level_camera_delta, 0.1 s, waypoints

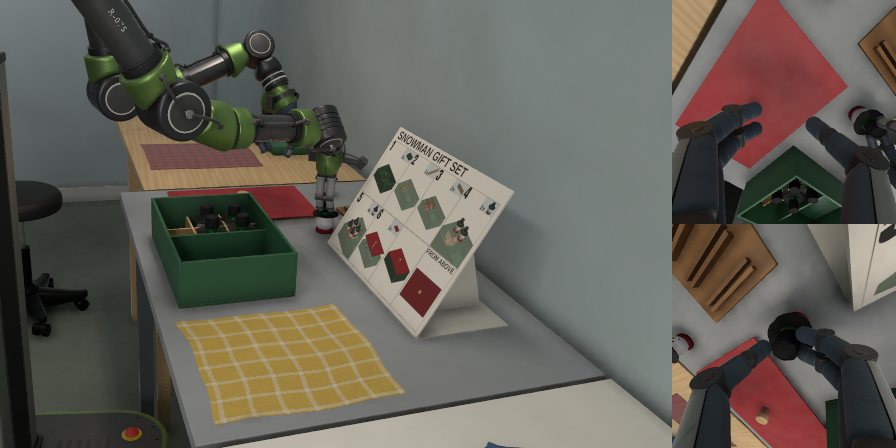R 26 558 1550, 4 97 26, -15 26 -95, 25, tips 0 -22 145, 12 21 147, -12 21 147. L -104 483 1679, 0 100 0, 86 0 -51, 45, tips 0 31 145, 12 -30 146, -12 -30 147. Base. Camera 636, 3 37 93, 100 -8 0

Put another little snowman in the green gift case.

R500509500499501500480t500509497i500493498m500493498 L500500500500500500501t500501500i500500500m500500500 B500500500
